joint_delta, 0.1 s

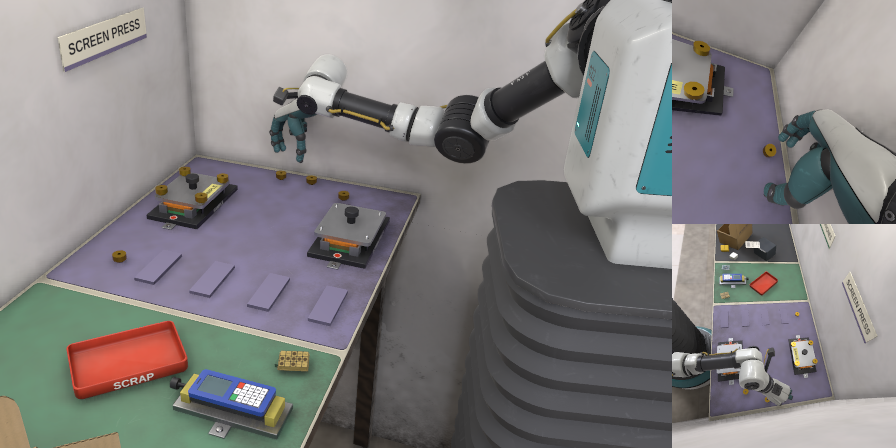R joints 30 33 65 9 -66 33, 540 -563 86, 0 1 -100, 73 -68 -1, 58, tips 15 10 124, 23 83 126, 6 83 126, -10 40 66, -21 39 60. Torso joints 406. Base. Camera 300 776 687, 8 -86 -50, -99 -12 4

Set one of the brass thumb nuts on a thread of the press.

R560478359465586487501t500500501i500500500m500500500r500500500l500500500
